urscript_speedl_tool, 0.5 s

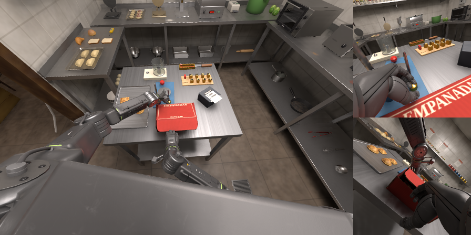R -39 613 238, -2 96 28, -7 -28 96, 49, tips 12 7 105, 18 71 105, 3 67 105, -10 71 102, -23 73 92. L -58 639 534, 50 87 4, 8 0 -100, 15, tips 13 -28 104, 18 -56 106, 3 -56 105, -11 -57 102, -23 -58 92. Base. Head 9 58. Camera 710, 0 85 53, 100 0 0

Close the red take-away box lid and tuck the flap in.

speedl(in_tool([0.001, 0.057, 0.029, 0.00, 0.00, 0.00]), a=5) # right
rq_move(86) # right
set_thumb([0.000, 0.000, 0.000]) # right
set_index([0.000, 0.000, 0.000]) # right
set_middle([0.000, 0.009, 0.000]) # right
set_ring([0.000, 0.000, 0.000]) # right
set_little([0.000, 0.000, 0.000]) # right
speedl(in_tool([0.000, -0.001, 0.001, 0.00, 0.00, 0.00]), a=5) # left
rq_move(169) # left
set_thumb([0.000, 0.014, 0.000]) # left
set_index([0.000, 0.000, 0.000]) # left
set_middle([0.000, 0.000, 0.000]) # left
set_ring([0.000, 0.000, 0.000]) # left
set_little([0.000, 0.000, 0.000]) # left
set_base([0.000, 0.000, 0.000])
set_head([0.00, 0.00])
